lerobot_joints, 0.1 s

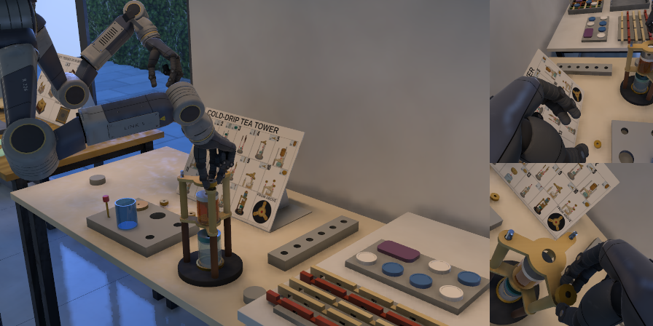R joints 80 46 -80 89 70 -69 -43, 467 -313 268, -1 0 -100, 74 67 -1, 20, tips 15 28 124, 24 63 126, 5 63 125, -10 41 57, -22 41 51. L joints 26 33 -14 98 54 -107 -13, 463 158 396, -24 -35 -91, -82 58 0, 32, tips 15 -24 124, 24 -70 125, 6 -70 125, -10 -40 66, -21 -39 60. Torso joints 735. Base. Camera 130 -1524 772, 31 89 -35, 94 -33 -2
{"right_j1.pos": 80.3, "right_j2.pos": 46.5, "right_j3.pos": -79.7, "right_j4.pos": 89.4, "right_j5.pos": 70.4, "right_j6.pos": -69.3, "right_j7.pos": -43.1, "right_grip.pos": 20, "right_thumb_x.pos": 14.9, "right_thumb_y.pos": 28.3, "right_thumb_z.pos": 124.0, "right_index_x.pos": 24.0, "right_index_y.pos": 63.1, "right_index_z.pos": 125.6, "right_middle_x.pos": 5.5, "right_middle_y.pos": 62.6, "right_middle_z.pos": 124.6, "right_ring_x.pos": -10.2, "right_ring_y.pos": 41.2, "right_ring_z.pos": 56.8, "right_little_x.pos": -21.7, "right_little_y.pos": 41.4, "right_little_z.pos": 51.3, "left_j1.pos": 26.2, "left_j2.pos": 32.6, "left_j3.pos": -13.9, "left_j4.pos": 97.9, "left_j5.pos": 53.5, "left_j6.pos": -107.4, "left_j7.pos": -12.9, "left_grip.pos": 33, "left_thumb_x.pos": 14.7, "left_thumb_y.pos": -23.5, "left_thumb_z.pos": 124.2, "left_index_x.pos": 23.6, "left_index_y.pos": -70.2, "left_index_z.pos": 125.5, "left_middle_x.pos": 6.1, "left_middle_y.pos": -70.1, "left_middle_z.pos": 124.7, "left_ring_x.pos": -9.8, "left_ring_y.pos": -40.1, "left_ring_z.pos": 65.9, "left_little_x.pos": -21.2, "left_little_y.pos": -38.8, "left_little_z.pos": 59.7, "t1.pos": 735.5, "forward.pos": 0.0, "left.pos": 0.0, "turn_left.pos": 0.0}

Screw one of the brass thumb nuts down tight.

{"right_j1.pos": 86.3, "right_j2.pos": 38.3, "right_j3.pos": -83.1, "right_j4.pos": 99.7, "right_j5.pos": 46.8, "right_j6.pos": -65.7, "right_j7.pos": -13.4, "right_grip.pos": 5, "right_thumb_x.pos": 17.0, "right_thumb_y.pos": 40.1, "right_thumb_z.pos": 121.2, "right_index_x.pos": 22.3, "right_index_y.pos": 53.9, "right_index_z.pos": 122.8, "right_middle_x.pos": 5.4, "right_middle_y.pos": 56.5, "right_middle_z.pos": 122.1, "right_ring_x.pos": -10.2, "right_ring_y.pos": 43.1, "right_ring_z.pos": 55.8, "right_little_x.pos": -21.4, "right_little_y.pos": 41.5, "right_little_z.pos": 51.2, "left_j1.pos": 26.2, "left_j2.pos": 32.6, "left_j3.pos": -14.0, "left_j4.pos": 97.9, "left_j5.pos": 53.5, "left_j6.pos": -107.3, "left_j7.pos": -12.9, "left_grip.pos": 33, "left_thumb_x.pos": 14.8, "left_thumb_y.pos": -23.6, "left_thumb_z.pos": 124.3, "left_index_x.pos": 23.7, "left_index_y.pos": -71.0, "left_index_z.pos": 125.4, "left_middle_x.pos": 6.1, "left_middle_y.pos": -69.5, "left_middle_z.pos": 124.7, "left_ring_x.pos": -9.9, "left_ring_y.pos": -40.3, "left_ring_z.pos": 65.4, "left_little_x.pos": -20.9, "left_little_y.pos": -38.8, "left_little_z.pos": 59.7, "t1.pos": 735.4, "forward.pos": -0.1, "left.pos": 0.0, "turn_left.pos": 0.0}
